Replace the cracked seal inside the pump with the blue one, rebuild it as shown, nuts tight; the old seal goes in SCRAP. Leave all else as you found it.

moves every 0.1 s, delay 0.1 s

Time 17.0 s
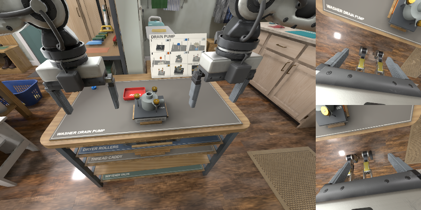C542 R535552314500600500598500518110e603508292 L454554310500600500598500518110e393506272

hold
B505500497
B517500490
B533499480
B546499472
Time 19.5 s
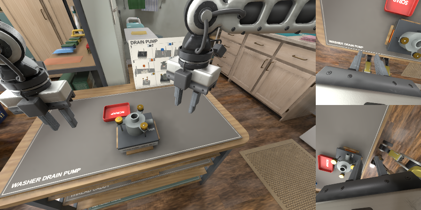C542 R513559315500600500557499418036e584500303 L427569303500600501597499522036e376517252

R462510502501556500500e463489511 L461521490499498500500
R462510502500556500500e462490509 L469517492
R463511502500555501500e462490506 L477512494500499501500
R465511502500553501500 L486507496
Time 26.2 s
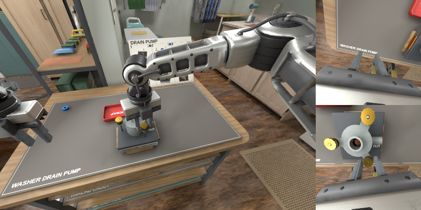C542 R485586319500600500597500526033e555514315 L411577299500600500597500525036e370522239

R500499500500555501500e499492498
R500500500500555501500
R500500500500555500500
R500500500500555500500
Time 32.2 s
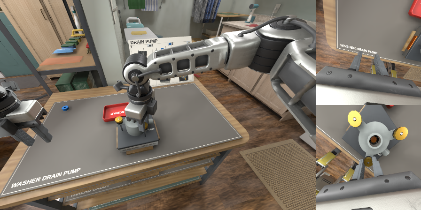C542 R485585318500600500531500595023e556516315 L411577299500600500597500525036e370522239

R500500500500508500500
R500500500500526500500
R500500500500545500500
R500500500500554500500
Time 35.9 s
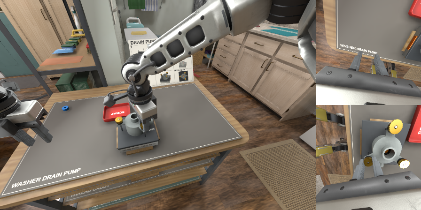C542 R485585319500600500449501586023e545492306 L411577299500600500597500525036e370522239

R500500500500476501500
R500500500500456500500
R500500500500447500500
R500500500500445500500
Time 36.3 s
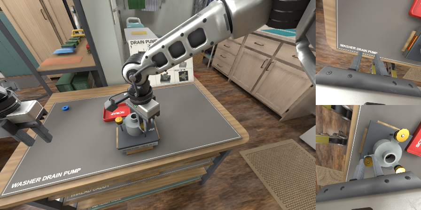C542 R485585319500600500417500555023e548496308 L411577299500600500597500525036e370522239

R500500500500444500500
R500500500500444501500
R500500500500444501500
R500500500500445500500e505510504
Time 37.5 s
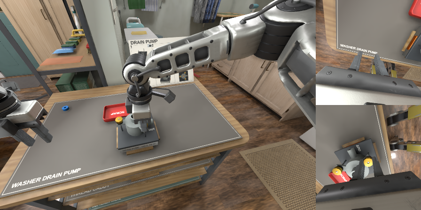C542 R485585318500600500534500406023e554509314 L411577299500600500597500525036e370522239

R501500500500445500500
R501500500500444500500
R500500500500444500500e501505501
R500500500500444500500
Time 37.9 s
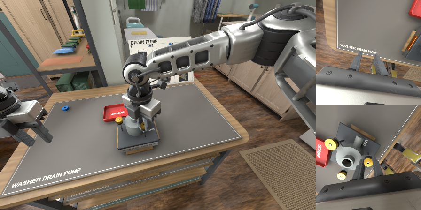C542 R485585318500600500592500462023e555512314 L411577299500600500597500525036e370522239

R500500501500444500500
R500500501500445500500
R500500501500445500500e500505501
R500500500500444500500
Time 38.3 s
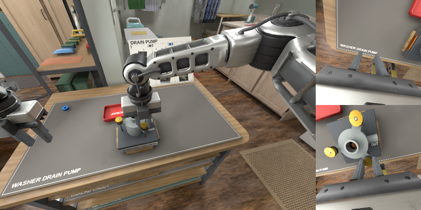C542 R485585318500600500591500542023e556515315 L411577299500600500597500525036e370522239

R500500500500444500500
R500500500500448500500
R500500500500468500500
R500500500500488500500
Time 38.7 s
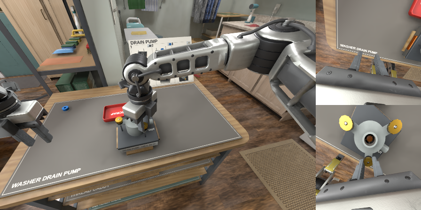C542 R485585318500600500535500594023e556517315 L411577299500600500597500525036e370522239

hold
hold
hold
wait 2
R500500500500503500510e499495499
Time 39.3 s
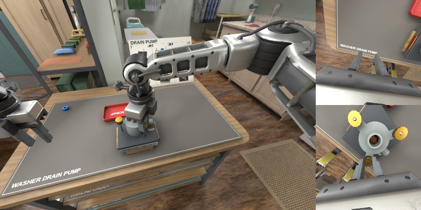C542 R485585318500600500531500595023e556517315 L411577299500600500597500525036e370522239

R500500500500508500500e500495499
R500500500500526500500
R500500500500545500500
R500500500500553500500
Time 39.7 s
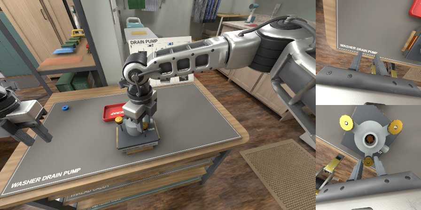C542 R485585318500600500564500577033e556515315 L411577299500600500597500525036e370522239

R500500500500555500500
R500500500500555500500e499493499
R500500500500555500500
R500500500500555500500
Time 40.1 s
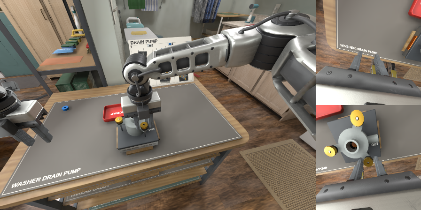C542 R485585319500600500600500505033e555513315 L411577299500600500597500525036e370522239

R500500500500555500500e499492498
R500500500500555500500
R500500500500555500500
R500500500500556500500
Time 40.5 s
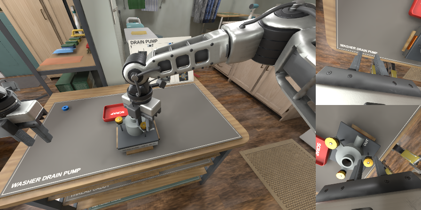C542 R485585318500600500572500430033e555510314 L411577299500600500597500525036e370522239

R500500500500556500500
R500500500500555500500e497489497
R500500500500555500500
R500499500500555500500
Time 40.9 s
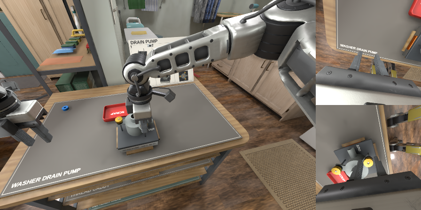C542 R485585319500600500496500400033e553506313 L411577299500600500597500525036e370522239

R500500500500555500500
R500500500500555500500
R500500500500555500500
R500500500500555500500e494488496
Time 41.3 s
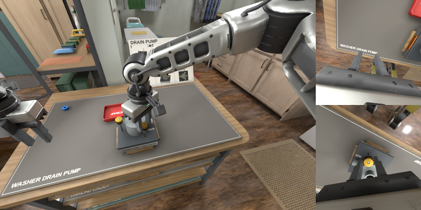C542 R485585318500600500424500435033e552503312 L411577299500600500597500525036e370522239

R500500500500555500500
R500500500500555500500
R500500500500555499500
R500500500500555499500
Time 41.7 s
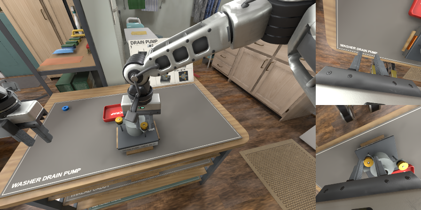C542 R485585319500600500401500512033e550498310 L411577299500600500597500525036e370522239

R500500500500555500500e492486493
R500500500500555500500
R500499500500551500500
R500500500500532500500
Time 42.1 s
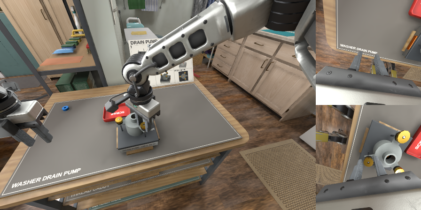C542 R485585319500600500440500580033e546493307 L411577299500600500597500525036e370522239

R500500500500512500500
hold
hold
R500500500500499500467
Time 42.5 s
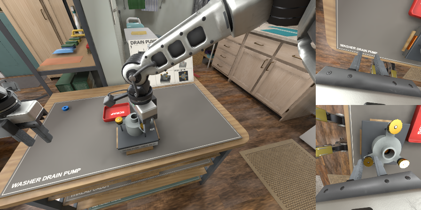C542 R485585319500600500449500586033e546492307 L411577299500600500597500525036e370522239

hold
hold
hold
R500500500500497500500
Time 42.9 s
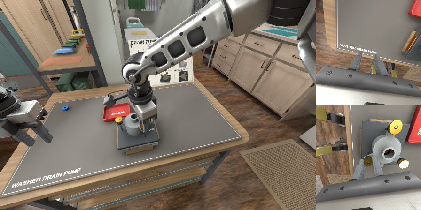C542 R485585319500600500448500585024e546492307 L411577299500600500597500525036e370522239

R500500500500478500500
R500500500500457500500
R500500500500448500500
R500500500500447500500
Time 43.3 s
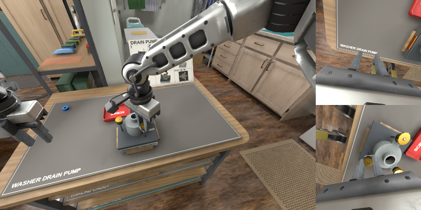C542 R485585318500600500412500548023e548496309 L411577299500600500597500525036e370522239

R500500500500447500500
R500500500500447500500
R500500500500447500500
R500500500500446500500e505508503
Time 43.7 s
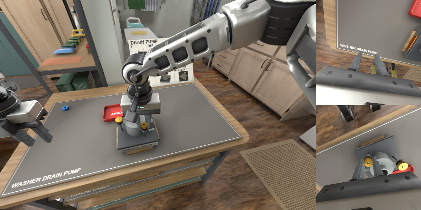C542 R485585318500600500404500471023e551501311 L411577299500600500597500525036e370522239

R500500500500446500500
R500500500500447500500
R500500500500447500500
R500500500500446500500
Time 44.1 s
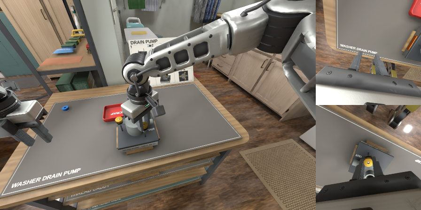C542 R485585318500600500455500411023e553505313 L411577299500600500597500525036e370522239

R500500500500446500500e503507502
R500500500500447500500
R500500500500447500500
R500500500500446500500
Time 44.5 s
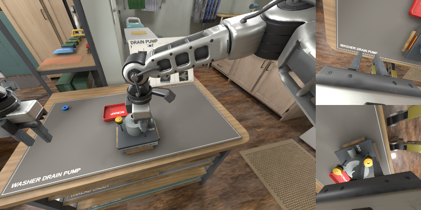C542 R485584318500600500532500405023e554509314 L411577299500600500597500525036e370522239

R500500500500446500500e502507502
R500500500500447500500
R500499500500447500500
R500499500500446500500e502505501
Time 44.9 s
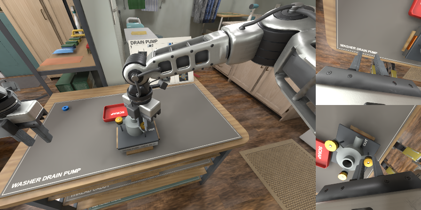C542 R485585318500600500591500458023e555512314 L411577299500600500597500525036e370522239

R500498500500446500500
R500498500500447500500
R500498500500447500500
R501499500500450500500e501501500
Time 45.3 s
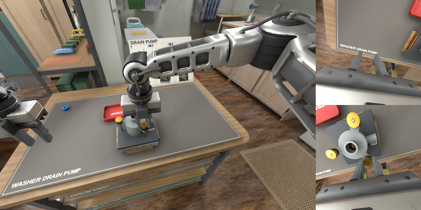C542 R485584318500600500593500536023e556515315 L411577299500600500597500525036e370522239

R500499500500469500500
R500499500500489500500
R500500500
hold
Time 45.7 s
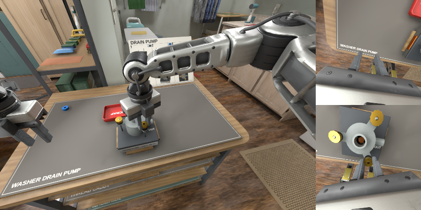C542 R485584318500600500580500560023e556514315 L411577299500600500597500525036e370522239

R500499500 L501500500
R500495500 L504500502500501500500
R500489500 L509501505500502500500
R503485500 L518501510500504500500
R508484500500501500500 L526501514500506500500
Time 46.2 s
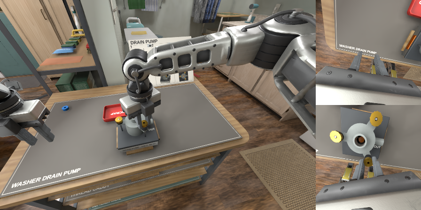C542 R485581319500600500580500560023e557512314 L414577300500600500597500523036e372522244

R520488502500504500500 L535501518500508500500e514492535
R533493502500507500500 L541501521500510500500
R545498503499510500500 L543500523500510500500
R551502504499511499500 L544501524500510500500
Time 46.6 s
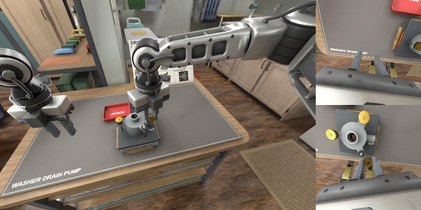C542 R496576319499600500584501554023e570511312 L430578308500600500599500510036e380519261

R553506504500511499500 L544501524501510500500
R553511503500511499500 L543502523501510500500
R551517503500511500500e543509479 L540501522500509500500e532497531
R548524503500510500500 L537501520500509499500e531497527
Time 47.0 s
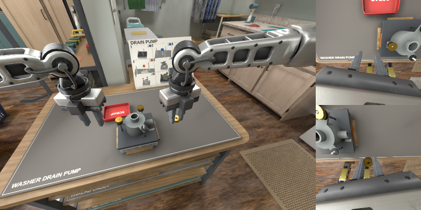C542 R519580321500600500592500539023e591514304 L449578319499600500600501496036e393518277

R541531503500508500500 L529501515501507499500
R534539502500507499500 L520501510501505500500
R524543502500505499500 L512500507500503500500
R515543502500503500500 L507500504
